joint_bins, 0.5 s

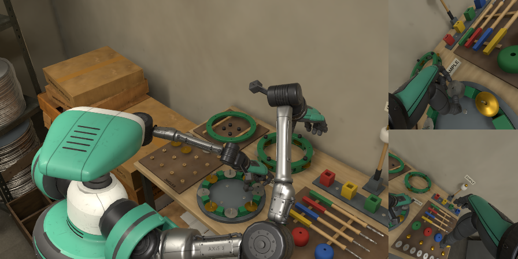R joints 132 59 -75 89 -94 98 -150, 536 -307 417, 0 0 -100, 100 0 0, 96, tips 15 -12 123, 21 106 124, 4 106 125, -13 107 122, -28 104 102. L joints 98 6 -95 73 56 -60 57, 609 -119 42, 1 1 -100, -94 35 0, 24, tips 16 -20 106, 16 -73 107, 6 -44 68, -10 -41 60, -22 -40 55. Torso joints 173. Base. Camera -223 -769 1107, 52 61 -60, 73 -68 -6

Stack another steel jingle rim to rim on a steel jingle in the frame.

128 128 128 128 128 128 128 255 128 128 128 128 128 128 128 128 128 128 128 128 128 128 128 123 127 126 126 123 132 130 58 128 128 128 128 128 128 128 128 128 128 128 128 128 128 128 128 128 128 128
